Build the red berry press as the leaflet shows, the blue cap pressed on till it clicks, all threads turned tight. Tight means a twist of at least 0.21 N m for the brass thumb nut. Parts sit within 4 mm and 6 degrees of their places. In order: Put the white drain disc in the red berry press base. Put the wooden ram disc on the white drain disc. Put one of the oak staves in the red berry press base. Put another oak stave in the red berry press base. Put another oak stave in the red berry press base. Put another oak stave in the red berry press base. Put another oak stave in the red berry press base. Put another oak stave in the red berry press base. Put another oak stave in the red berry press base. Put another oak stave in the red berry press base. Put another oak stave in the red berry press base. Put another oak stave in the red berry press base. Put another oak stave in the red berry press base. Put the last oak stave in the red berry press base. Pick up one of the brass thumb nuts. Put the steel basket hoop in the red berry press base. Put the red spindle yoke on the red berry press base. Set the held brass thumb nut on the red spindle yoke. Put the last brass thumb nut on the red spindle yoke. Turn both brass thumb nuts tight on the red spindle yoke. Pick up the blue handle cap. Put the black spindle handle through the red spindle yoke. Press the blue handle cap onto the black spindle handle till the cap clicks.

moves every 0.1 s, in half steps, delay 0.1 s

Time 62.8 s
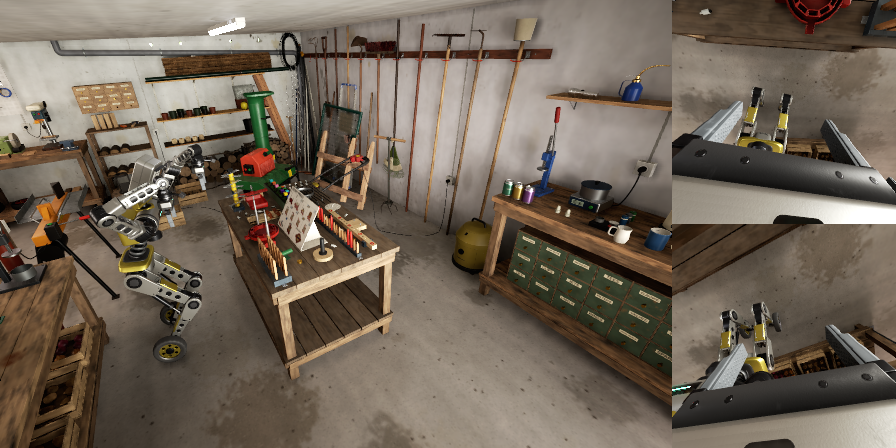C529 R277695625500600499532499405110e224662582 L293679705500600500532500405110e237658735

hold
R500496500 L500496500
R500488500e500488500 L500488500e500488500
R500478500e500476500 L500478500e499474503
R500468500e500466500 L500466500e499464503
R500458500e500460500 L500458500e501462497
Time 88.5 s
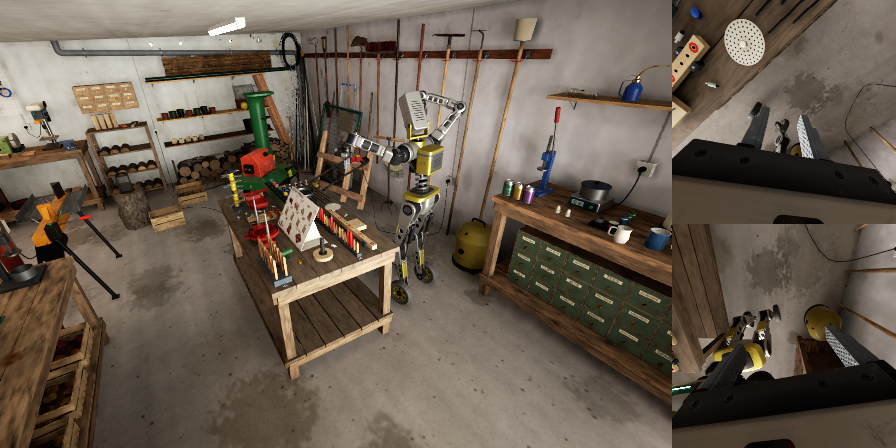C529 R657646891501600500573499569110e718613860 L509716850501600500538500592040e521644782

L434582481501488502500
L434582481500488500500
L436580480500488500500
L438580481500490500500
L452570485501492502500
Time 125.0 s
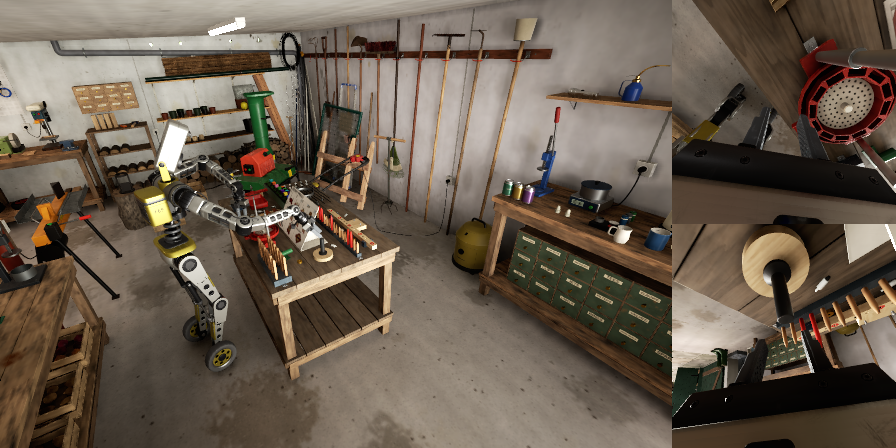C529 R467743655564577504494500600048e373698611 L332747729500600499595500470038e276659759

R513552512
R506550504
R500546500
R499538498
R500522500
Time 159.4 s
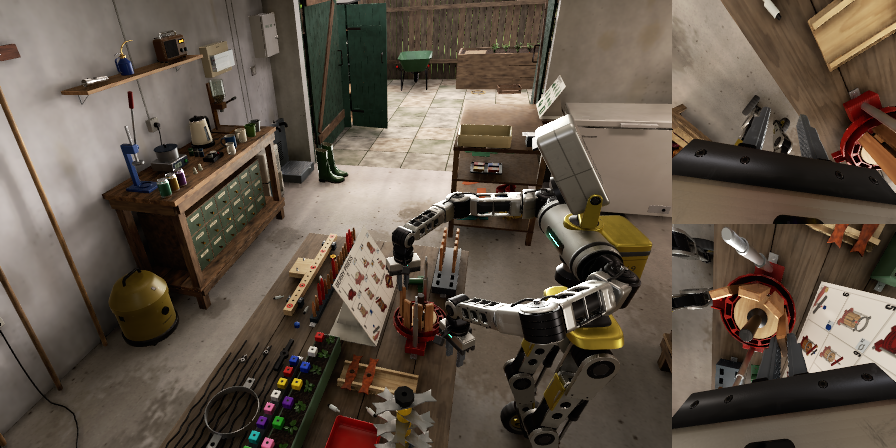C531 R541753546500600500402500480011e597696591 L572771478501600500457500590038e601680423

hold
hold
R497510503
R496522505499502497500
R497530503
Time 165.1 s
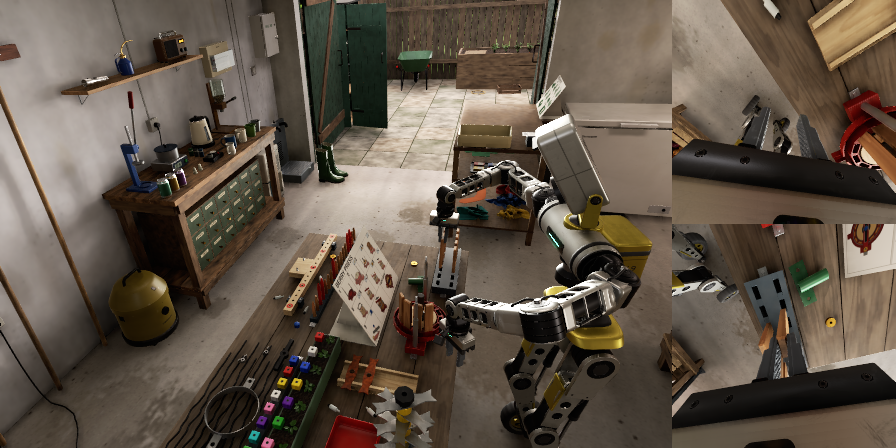C531 R592754619499600501408499539011e659692646 L572771478501600500457500590038e601680423

R474474401500516500500e429500484
R476478402500516500500e422504474
R474480401500516500500e418506468
R474486401498516499500e417506461
R473492398498516499500e415506454
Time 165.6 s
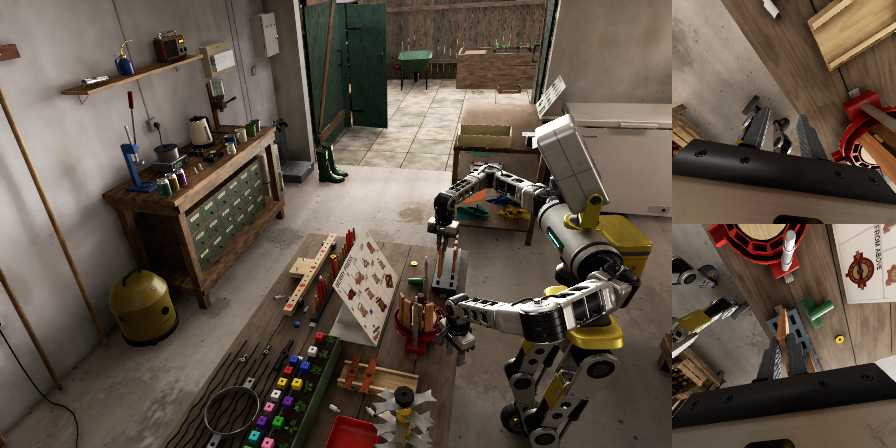C531 R585748593500600501414500552011e639693641 L572770478501600500457500590038e601680423

R473496398500516500500e418506448
R475500399499516502500e421502441
R472504400499516502500
R472508400500516500500
R475512399500516500500
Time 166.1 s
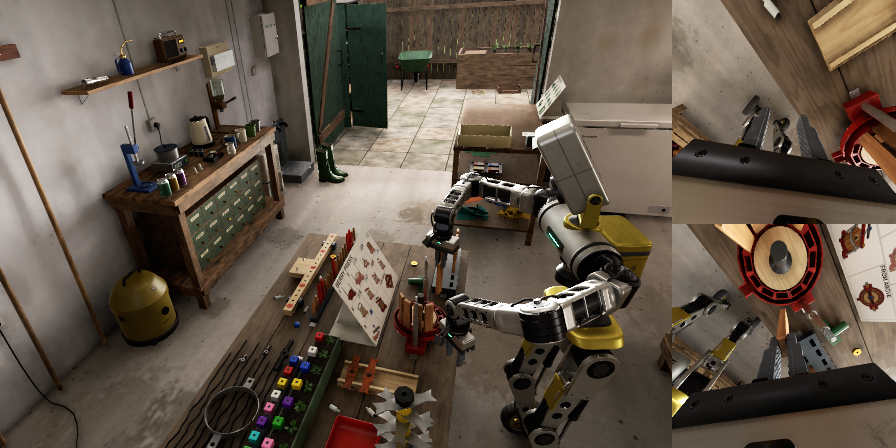C531 R577747563500600501424500565011e613695622 L572771478501600500457500590038e601680423

R475514399497516501500
R474514401497516501500
R478518416500514500500
R485526441500508500500
R492524468499504502500
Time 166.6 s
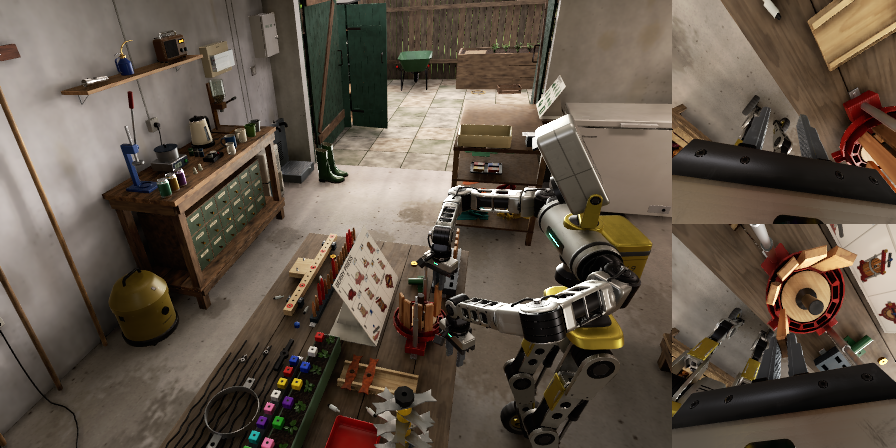C531 R571751538501600501433500575011e601698602 L572771478501600500457500590038e601680423

R496512489
hold
hold
hold
R502512501498500499500
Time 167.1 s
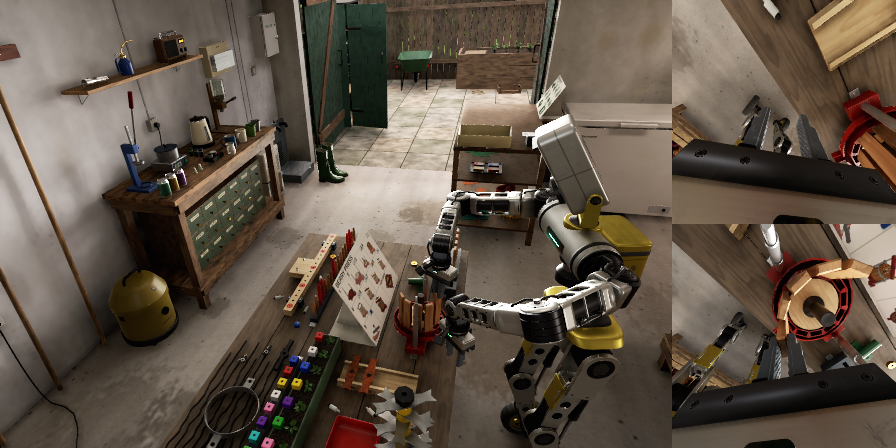C531 R570754536500600500434500575011e600699601 L572771478501600500457500590038e601680423

R501524503
R499530502498500499500
R499532502e502508501
R500532500
R500530500
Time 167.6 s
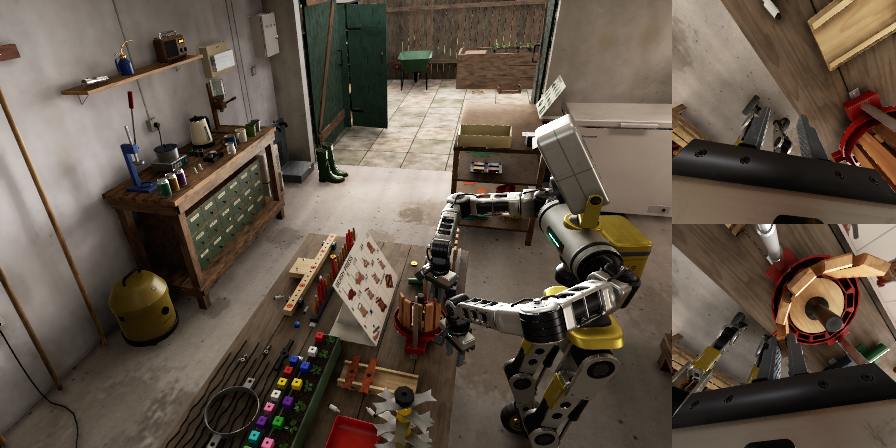C531 R570761536500600499434501575011e601702601 L572770478501600500457500590038e601680423

R500520500
hold
hold
R500500500500500500515
hold
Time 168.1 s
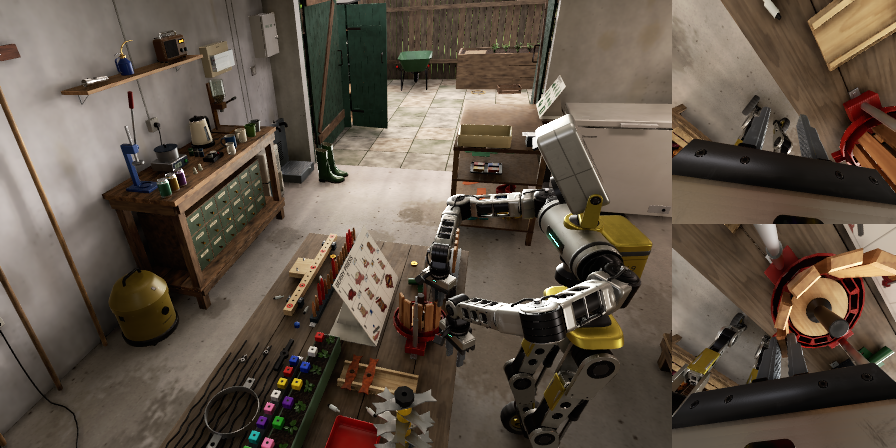C531 R570764536500600499434501575011e601704601 L572771478501600500457500590038e601680423

hold
hold
R502494501
R504472506500498500500
R511448514500496500500
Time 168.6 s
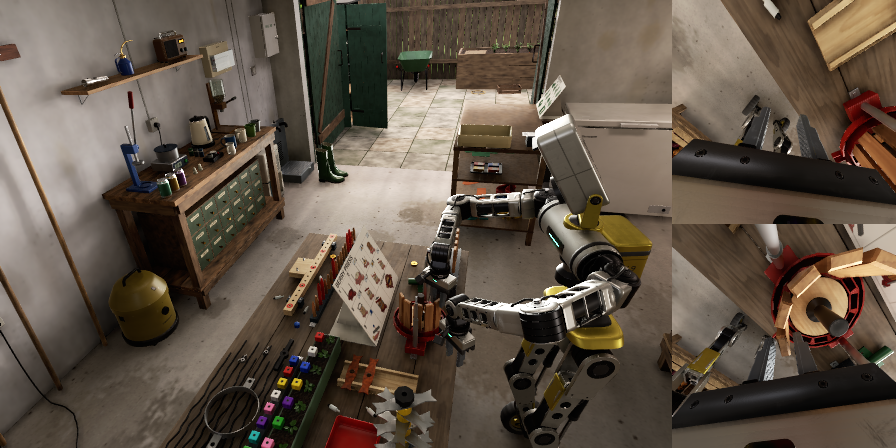C531 R571762536500600499434501575026e601703602 L572771478501600500457500590038e601680423

R533448539502492501503
R556462562502488501500
R564472579500484500500
R564478583500484500500
R557490589503484499500
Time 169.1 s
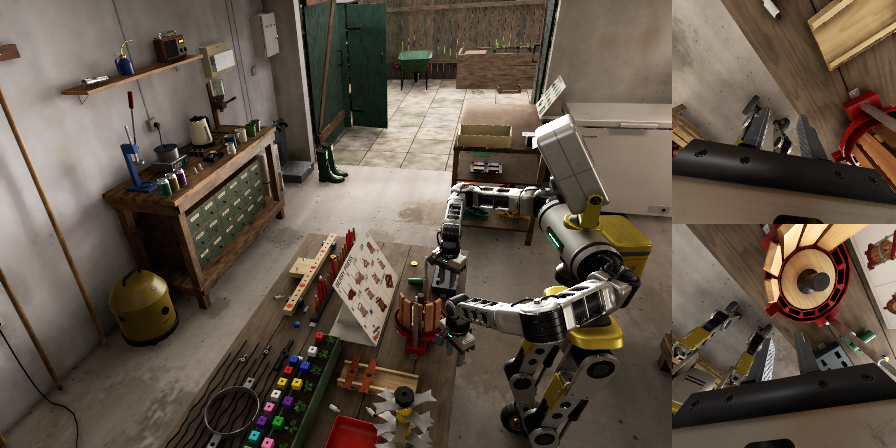C531 R582752550499600499427500568029e608698615 L572771478501600500457500590038e601680423

R548500594503484499500e573486576
R538510598501484498500
R531516597500484500500
R529522598500484500500
R528522600501484498500
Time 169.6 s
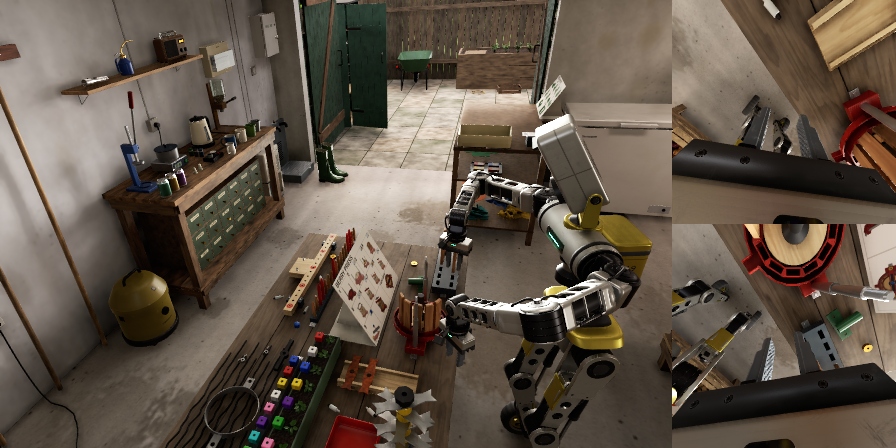C531 R593753575499600500418499557029e629696635 L572771478501600500457500590038e601680423

R528522600501484498500
R529522598500484500500
R528522600500486500500
R528522600502486501500
R526522599502484501500
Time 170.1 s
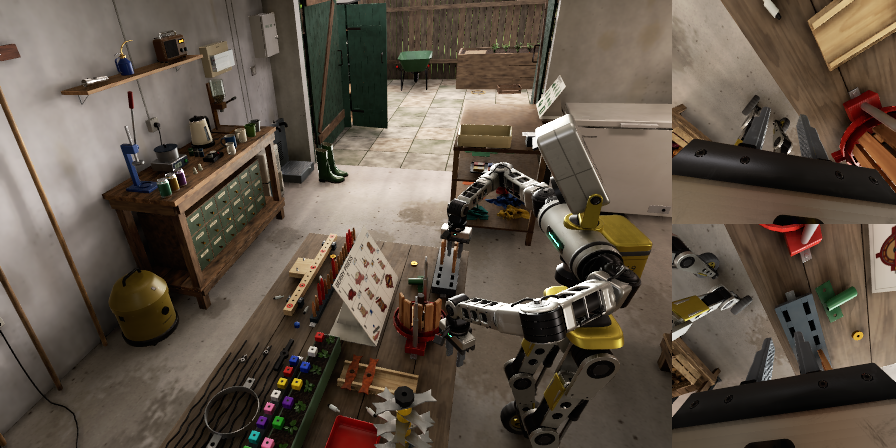C531 R601759602500600499411500545029e655693646 L572771478501600500457500590038e601680423

R527522597500484500500
R527526593500486500500
R523532582502486501500
R513540550
R505546518
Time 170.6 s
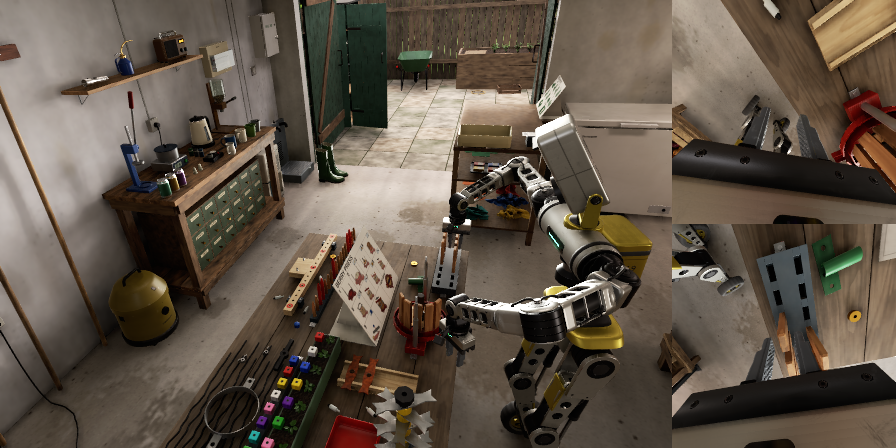C531 R608768627499600500405500532029e673689647 L572770478501600500457500590038e601680423

R499530502
R500512500
hold
hold
R500498500500500500471
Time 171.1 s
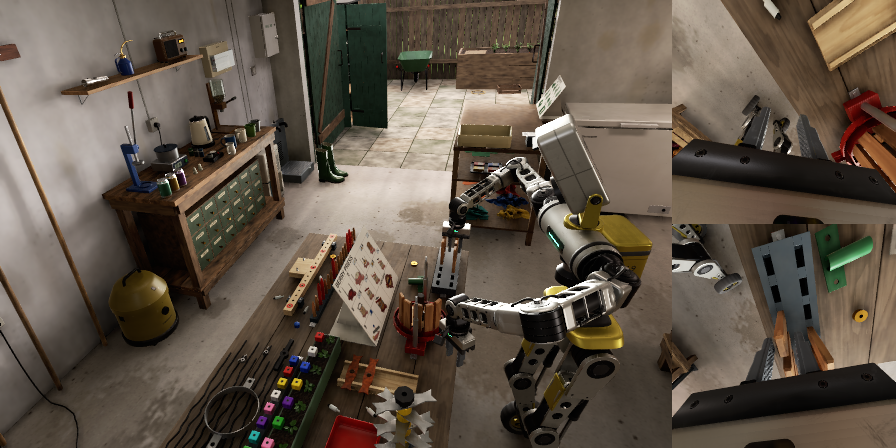C531 R608772627499600500405499532029e671690647 L572770478501600500457500590038e601680423

hold
hold
R498500499
R498494499500500500500
R498468499
